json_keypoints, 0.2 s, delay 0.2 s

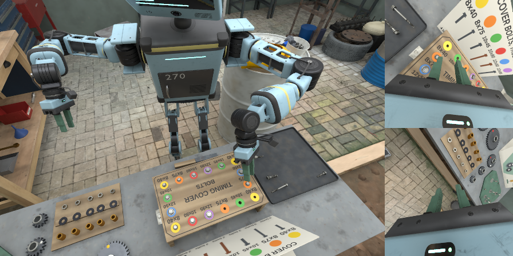R 344 -498 267, 43 0 -90, 89 -16 42, 33. L 595 185 199, 52 9 -85, 69 -64 35, 31. Base. Camera 886 -35 838, -64 5 -77, 10 99 -2
{"right": {"points": [292.4, -498.3, 375.2, 320.1, -493.5, 255.6, 367.3, -502.1, 277.8]}, "left": {"points": [532.5, 173.6, 300.8, 612.3, 168.4, 207.8, 577.4, 200.9, 189.9]}, "base": [0.0, 0.0, 0.000]}

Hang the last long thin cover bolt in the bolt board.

{"right": {"points": [292.6, -498.2, 375.1, 320.2, -493.5, 255.5, 367.4, -502.1, 277.7]}, "left": {"points": [564.8, 258.4, 301.9, 633.4, 243.6, 201.3, 591.6, 265.6, 182.4]}}
